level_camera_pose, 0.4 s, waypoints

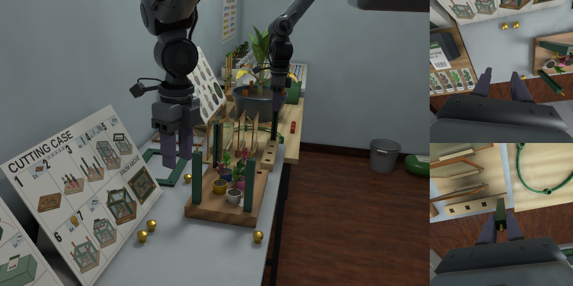R 243 409 1376, 0 100 0, 25 0 97, 25. L -68 324 708, 0 100 0, 55 0 83, 42. Base. Camera 571, 1 38 93, 100 -3 0
R561602594500600500525500597025 L483581427500600500555500583042 B500500500

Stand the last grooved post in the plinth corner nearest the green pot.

R561601594500600500525500597000
